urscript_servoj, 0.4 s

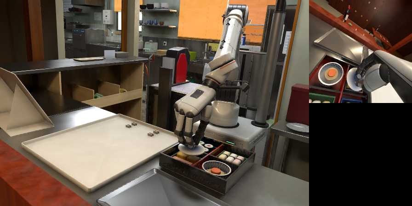R joints -19 -3 125 -50 38 53, 560 114 1031, 0 -1 -100, 97 -25 0, 13, tips 22 49 176, 34 84 178, 9 84 177, -14 61 79, -31 59 72. Torso joints 531. Base. Camera 1295 524 1407, -75 -60 -28, -64 77 5
servoj([-0.3403, -0.0577, 2.1872, -0.8661, 0.6616, 0.9296])
rq_move(230)
set_thumb([0.022, 0.049, 0.176])
set_index([0.034, 0.084, 0.178])
set_middle([0.009, 0.084, 0.177])
set_ring([-0.014, 0.061, 0.079])
set_little([-0.031, 0.059, 0.072])
set_torso([0.531])
set_base([0.000, 0.000, 0.0000])

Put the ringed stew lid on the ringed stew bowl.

servoj([-0.5273, 0.0539, 2.0800, -0.9682, 0.7713, 1.1203])
rq_move(255)
set_thumb([0.023, 0.055, 0.175])
set_index([0.033, 0.081, 0.177])
set_middle([0.009, 0.082, 0.176])
set_ring([-0.015, 0.061, 0.079])
set_little([-0.030, 0.059, 0.073])
set_base([0.000, 0.000, 0.0001])
